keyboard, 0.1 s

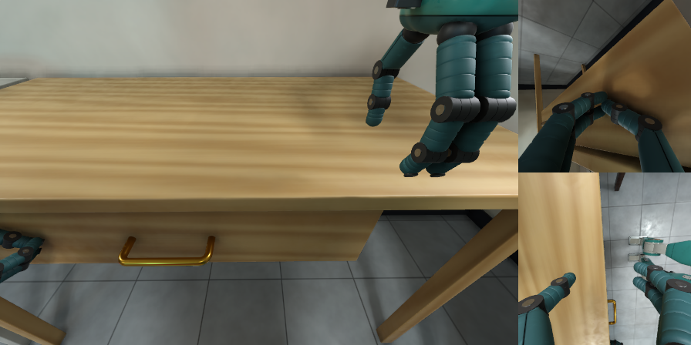R 142 100 195, 0 100 -1, 0 -1 -100, 82, tips 0 -50 145, 12 49 147, -12 49 147. L -357 287 184, 51 53 68, -64 -29 71, 0, tips 0 4 142, 12 -4 146, -12 -5 146. Base. Head 0 38. Camera 971, 0 61 79, 100 0 0

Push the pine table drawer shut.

L> a1 r2 s10 z27 thumb 0 7 0 index 0 -8 0 middle 0 -8 0
